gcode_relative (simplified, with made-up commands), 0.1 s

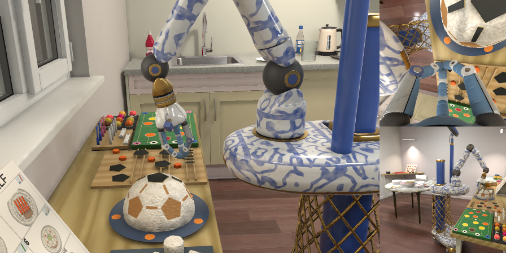R 351 50 135, -26 -2 -97, 82 -53 -21, 1, tips 0 -8 146, 9 4 147, -7 4 147. Base. Camera 352 1041 536, -2 -95 -31, -100 3 -2

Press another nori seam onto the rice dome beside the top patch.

G91 G1 X3.8 Y22.6 Z3.6 A-0.7 B-2.3 C-4.5 S0.0
